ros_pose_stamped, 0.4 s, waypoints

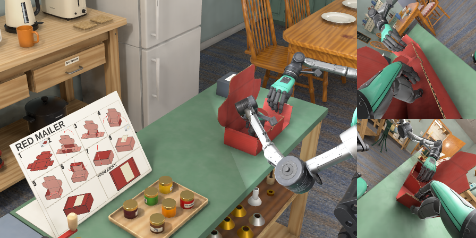R 500 -197 867, 1 27 -96, 5 96 27, 8, tips 15 35 125, 21 57 126, 4 59 125, -12 60 122, -28 63 109. L 519 11 839, 14 -7 -99, 3 100 -7, 20, tips 14 -29 124, 21 -64 125, 5 -64 125, -13 -65 121, -27 -67 109. Base. Camera -76 1454 1805, 47 -72 -50, -83 -55 1
right_pose: {position: {x: 0.5004, y: -0.1969, z: 0.8666}, orientation: {x: -0.025, y: -0.990, z: -0.137, w: 0.001}}
right_gripper: {position: 0.0082}
right_thumb: {thumb_x: 0.0153, thumb_y: 0.0349, thumb_z: 0.1247}
right_index: {index_x: 0.0210, index_y: 0.0569, index_z: 0.1260}
right_middle: {middle_x: 0.0043, middle_y: 0.0594, middle_z: 0.1253}
right_ring: {ring_x: -0.0124, ring_y: 0.0600, ring_z: 0.1217}
right_little: {little_x: -0.0277, little_y: 0.0630, little_z: 0.1088}
left_pose: {position: {x: 0.5186, y: 0.0106, z: 0.8393}, orientation: {x: 0.015, y: 0.997, z: -0.034, w: 0.071}}
left_gripper: {position: 0.0201}
left_thumb: {thumb_x: 0.0145, thumb_y: -0.0292, thumb_z: 0.1244}
left_index: {index_x: 0.0208, index_y: -0.0645, index_z: 0.1250}
left_middle: {middle_x: 0.0045, middle_y: -0.0643, middle_z: 0.1251}
left_ring: {ring_x: -0.0126, ring_y: -0.0649, ring_z: 0.1214}
left_little: {little_x: -0.0272, little_y: -0.0672, little_z: 0.1094}
base: {forward: 0.0000, left: 0.0000, turn_left: 0.000}

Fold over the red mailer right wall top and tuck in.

right_pose: {position: {x: 0.5021, y: -0.1975, z: 0.8655}, orientation: {x: -0.025, y: -0.991, z: -0.134, w: -0.001}}
right_gripper: {position: 0.0000}
right_thumb: {thumb_x: 0.0153, thumb_y: 0.0381, thumb_z: 0.1240}
right_index: {index_x: 0.0210, index_y: 0.0504, index_z: 0.1255}
right_middle: {middle_x: 0.0043, middle_y: 0.0528, middle_z: 0.1254}
right_ring: {ring_x: -0.0124, ring_y: 0.0513, ring_z: 0.1218}
right_little: {little_x: -0.0278, little_y: 0.0558, little_z: 0.1088}
left_pose: {position: {x: 0.5183, y: 0.0103, z: 0.8269}, orientation: {x: 0.015, y: 0.997, z: -0.038, w: 0.066}}
left_gripper: {position: 0.0212}
left_thumb: {thumb_x: 0.0183, thumb_y: -0.0281, thumb_z: 0.1253}
left_middle: {middle_x: 0.0046, middle_y: -0.0641, middle_z: 0.1251}
left_ring: {ring_x: -0.0125, ring_y: -0.0650, ring_z: 0.1214}
left_little: {little_x: -0.0273, little_y: -0.0671, little_z: 0.1094}
